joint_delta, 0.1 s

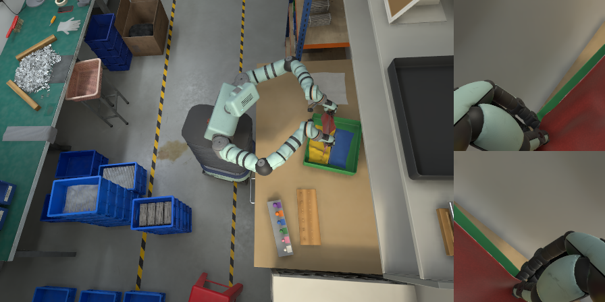R joints 128 52 -82 83 92 -85 90, 705 -77 196, 23 0 -97, 97 0 23, 0, tips 13 33 104, 18 43 103, 4 41 106. L joints 118 55 -66 88 93 -98 90, 687 111 200, 20 0 -98, -98 -1 -20, 0, tips 17 -33 103, 18 -44 104, 3 -38 105. Torso joints 94. Base. Camera 503 -727 1592, -22 32 -92, 95 28 -13

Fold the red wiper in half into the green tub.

R480488506464453539474500t504531482i498485492m500487492 L484473503458435544469500t500472485i498519490m502512493 B500500500
